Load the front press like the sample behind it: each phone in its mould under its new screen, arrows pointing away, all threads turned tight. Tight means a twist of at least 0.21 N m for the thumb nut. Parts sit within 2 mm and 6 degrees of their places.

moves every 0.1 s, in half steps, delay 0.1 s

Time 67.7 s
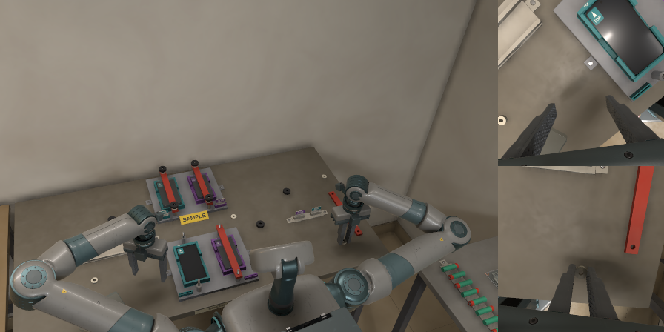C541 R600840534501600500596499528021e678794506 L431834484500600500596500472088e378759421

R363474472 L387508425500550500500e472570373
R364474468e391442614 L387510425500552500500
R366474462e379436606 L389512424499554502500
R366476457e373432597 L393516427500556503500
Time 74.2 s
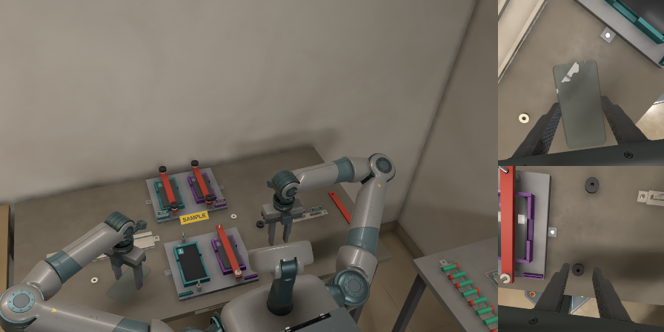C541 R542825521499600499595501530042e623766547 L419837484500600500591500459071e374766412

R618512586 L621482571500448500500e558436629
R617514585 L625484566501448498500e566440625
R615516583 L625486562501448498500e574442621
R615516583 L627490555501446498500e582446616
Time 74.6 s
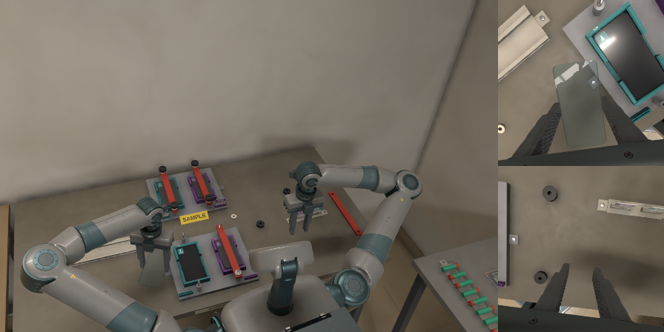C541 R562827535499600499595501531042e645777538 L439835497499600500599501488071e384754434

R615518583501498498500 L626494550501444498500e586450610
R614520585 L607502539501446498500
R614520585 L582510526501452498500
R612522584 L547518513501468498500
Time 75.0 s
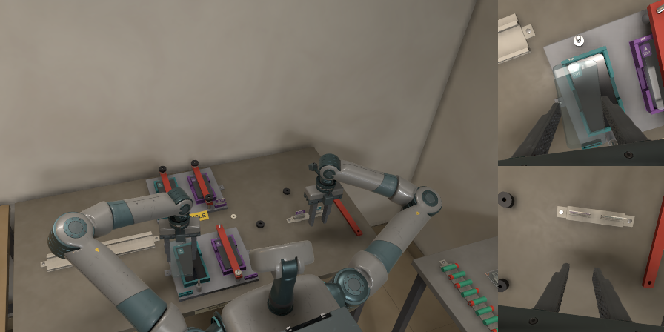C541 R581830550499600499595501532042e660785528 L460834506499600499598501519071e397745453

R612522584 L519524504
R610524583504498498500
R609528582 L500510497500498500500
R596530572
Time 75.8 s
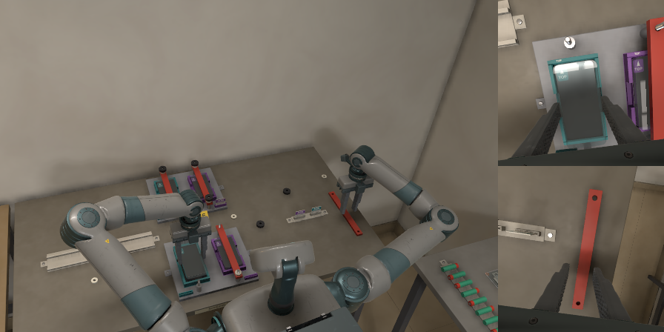C541 R614840574499600499594501533042e672793516 L466838508500600499594501533071e402745458

R500510500
hold
hold
hold
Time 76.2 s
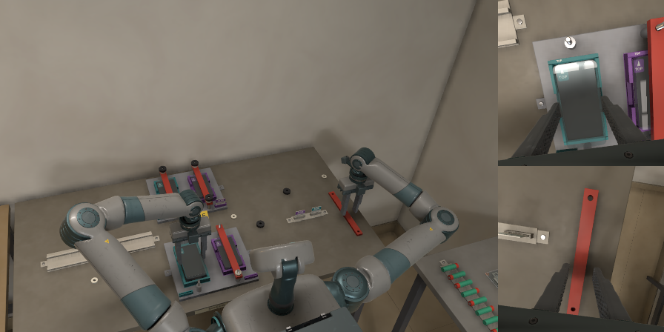C541 R615843575500600499594500533042e672794515 L466838508500600499594501533071e401745458

hold
hold
R497496498 L497498498
R493496495 L495498497
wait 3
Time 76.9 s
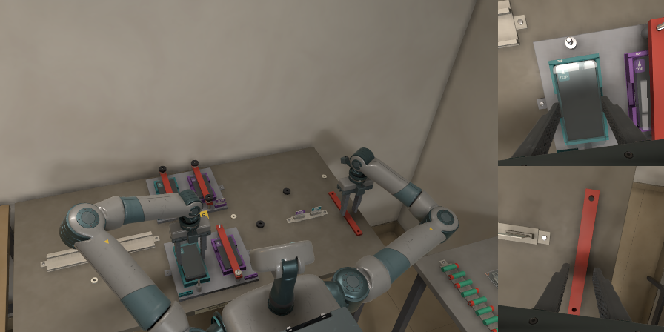C541 R614843575500600500594500533042e672794516 L465838508500600499594501533071e401745458

hold
L500500497
R500502497 L500502497
R500506497 L500506497
R500510497 L500510497
R500510497 L500512497
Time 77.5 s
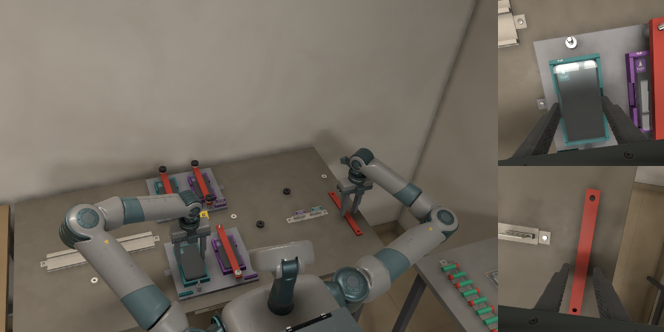C541 R614843575500600499594500533042e672794516 L465839507500600499594501533071e401745458

R500512497 L500512497
R500512497 L500512497
R498512499
R498512499
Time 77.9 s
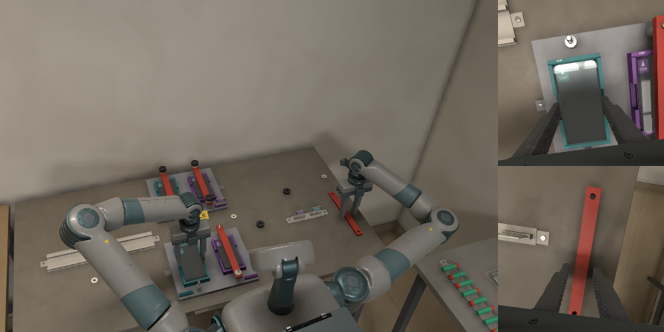C541 R614846575500600499594500533042e672794515 L465841507500600499594501533071e401747459

R498512499
R500510497
R500506497
hold
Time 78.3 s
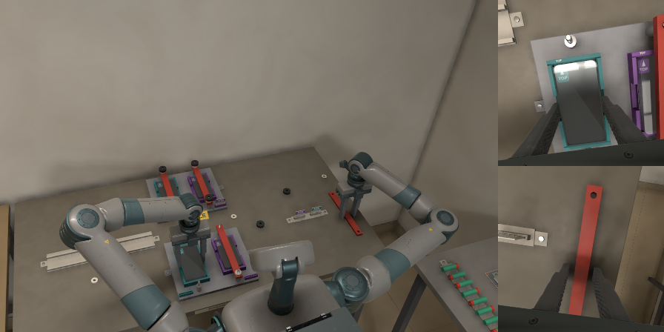C541 R614848575500600499594500533042e672795515 L465841507500600500594500533071e401747459

hold
hold
R500498497502500501460 L498498496500500500512
R500498497502500501460 L498496496
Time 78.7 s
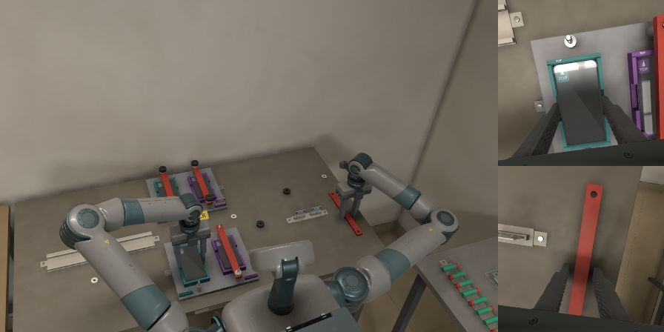C541 R614849575500600499594500533042e672795515 L465841507500600500594500533071e401747459

R500496497500500500466 L500494497
R498496499 L498490499
L492480497
R498494499 L480466493
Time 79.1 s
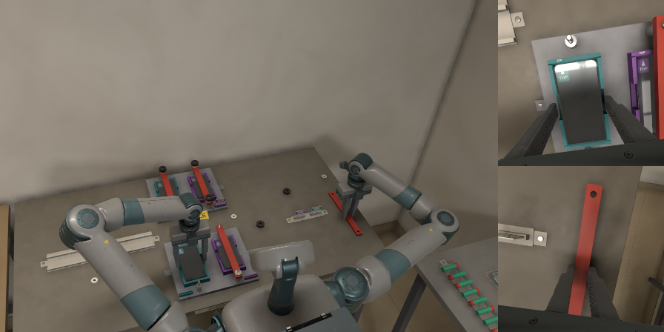C541 R614849575500600500594500533024e672795515 L465840507500600500594500533083e401747459

R498478496 L455452488e477488452
R492460494e494486508 L429444482e462492432
R474438484 L405442479e452498415
R452424474 L388442475e445508408
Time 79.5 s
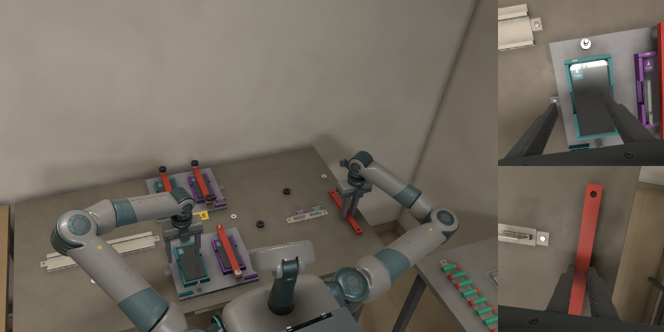C541 R613845575500600499594501533024e672795515 L458833506500600500594500533083e397745452

R424422461501500498500 L379442474e446514406
R404428452 L376444471e451518407
R390440444 L373448472e456522410
R382452441 L373450472e461524416
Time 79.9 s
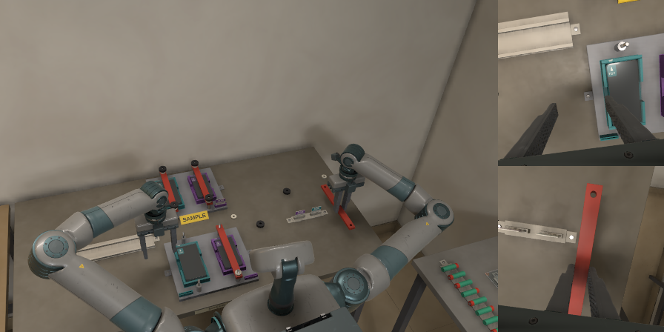C541 R601833569500600500594500533024e668790520 L438824502500600500594500533083e388747436

R377460438 L371452471e465526421
R376466437 L371454471e470526428
R374472436 L370458472e474526436
R374476436 L373460472e479524443
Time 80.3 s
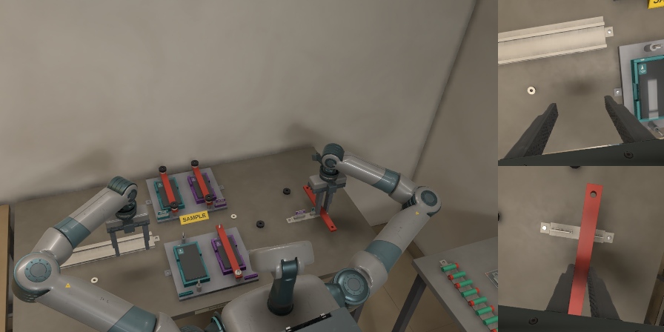C541 R581827559501600500594499533024e658784529 L417816498500600500594500533083e382751421

R374480436 L384466474e483522454
R374482436 L401472477e488518465
R374486436 L427484483
R374488436 L449492489
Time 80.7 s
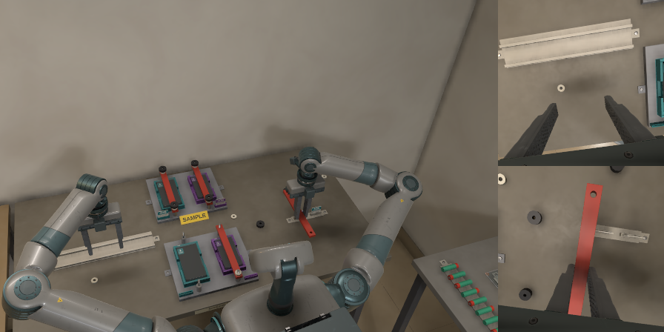C541 R560824549501600500594499533024e644777539 L398811494500600500594500533083e379755412

R374490436e381456548 L471498492
R374490436
R376490437
R376494437
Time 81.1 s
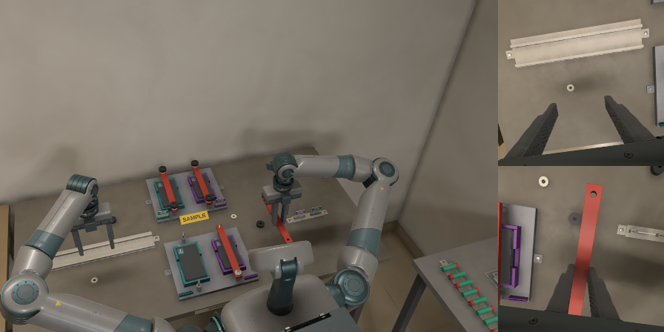C541 R539823538501600500594499533024e624770548 L393810493500600500594500533083e378757410

R374496436
R374496436
R374496436
R376498437e359472499
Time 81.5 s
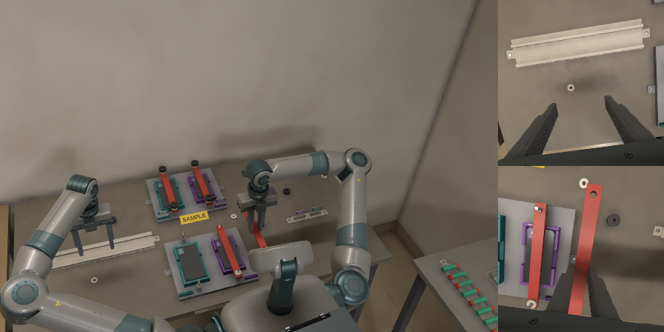C541 R517822528501600500594499533024e601764552 L393810493500600500594500533083e378757410

R376500437
R376502437
R376502437
R376504437
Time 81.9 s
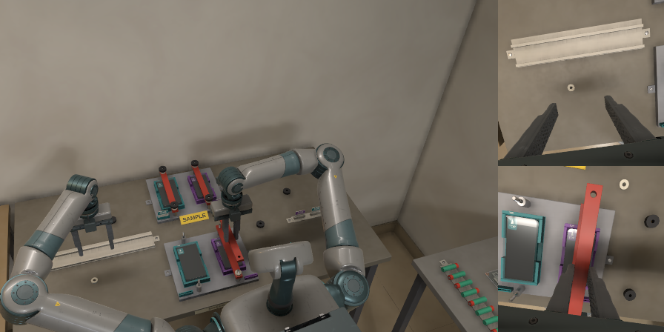C541 R496822518501600500594499533024e577760551 L393810492500600500594500533083e378757410

R376506437
R380508438
R394514445
R415518457
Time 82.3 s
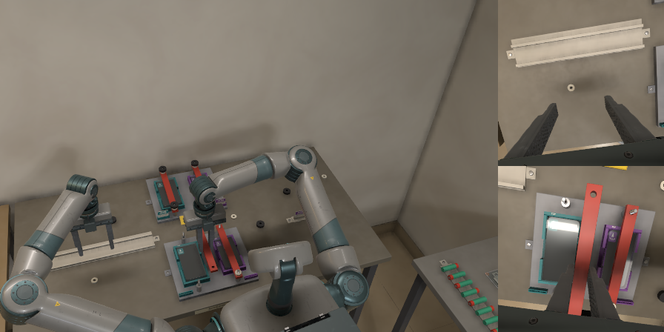C541 R476824507501600500594499533024e554758546 L393810492500600500594500533083e378757410

R448524473
R476526486e471512492
R495520494
hold
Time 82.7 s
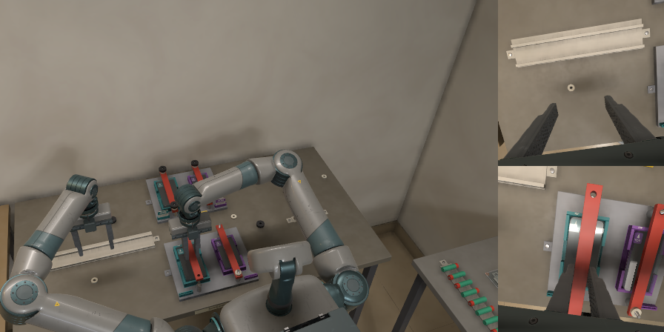C541 R467828503501600500594499533024e542760542 L393810493500600500594500533083e378757410

hold
hold
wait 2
R503496500502500501500
R506498502 L507496500
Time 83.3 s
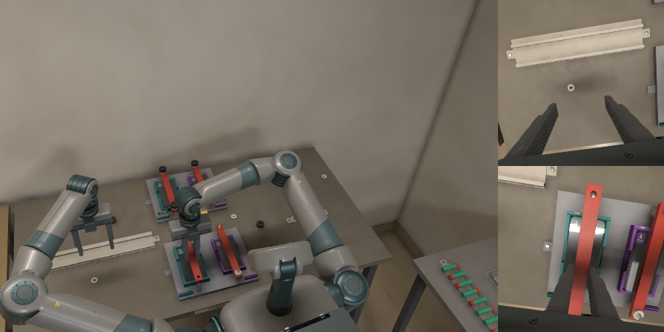C541 R467829503500600500594500533024e542760542 L393810492500600500594500533083e378757410

hold
hold
hold
L503498500
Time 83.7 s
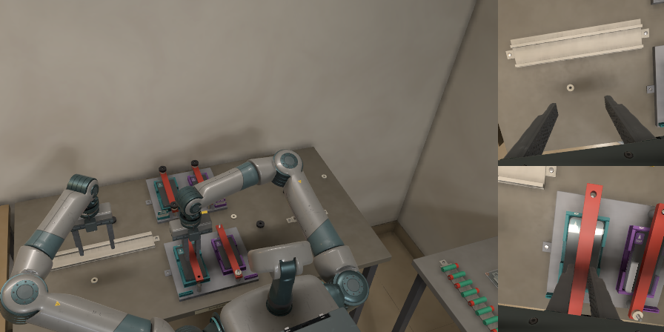C541 R467829503500600500594500533024e542760542 L393810493500600500594500533083e378756410

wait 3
R503502500
R501506498
R501510498
R501510498
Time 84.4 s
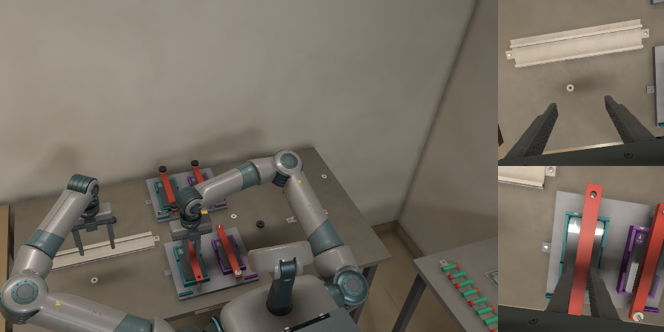C541 R467830503500600500594500533024e542761542 L393810493500600500594500533083e378756410

R503510500
R503512500
R503512500
R503512500
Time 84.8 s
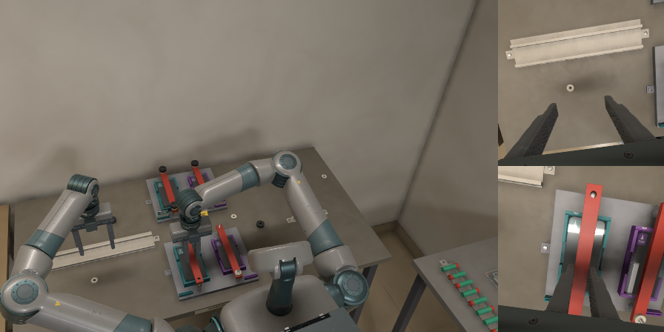C541 R467832503500600500594500533024e542762543 L393810493500600500594500533083e378756410

R503512500
R503512500
R503512500
R503512500
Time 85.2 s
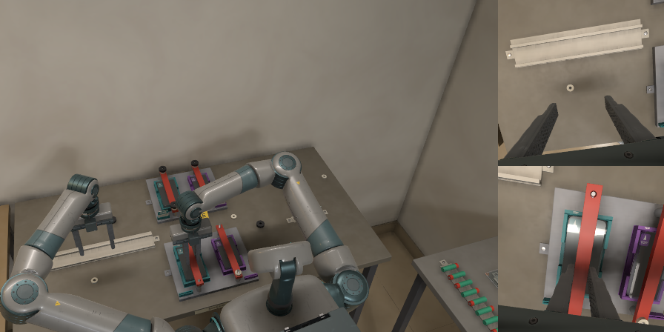C541 R467835503500600500594500533024e542763543 L393810493500600500594500533083e378756410

R501512498
R502512497
R502510497
R503510500
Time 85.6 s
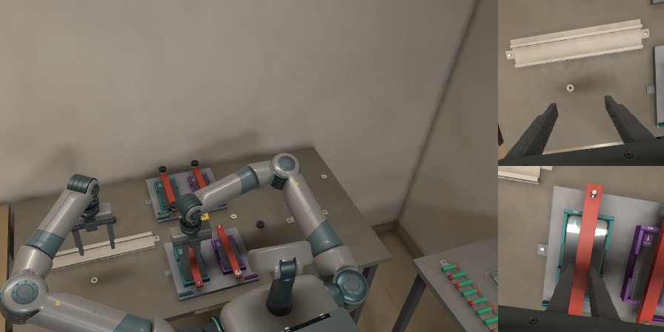C541 R467837503500600500594500533024e541765544 L393810493500600500594500533083e378756410

R503506500
hold
hold
R503496500500500500514 L503498500500500500460
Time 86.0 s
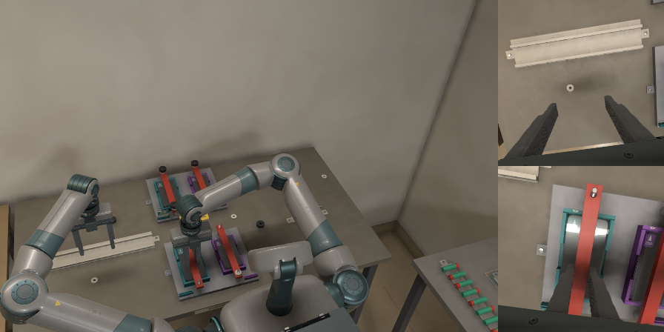C541 R467839503500600500594500533024e541766544 L393810493500600500594500533083e378756410

L503498500500500500460
R503494500 L503498500500500500471
R503490500
R508478506
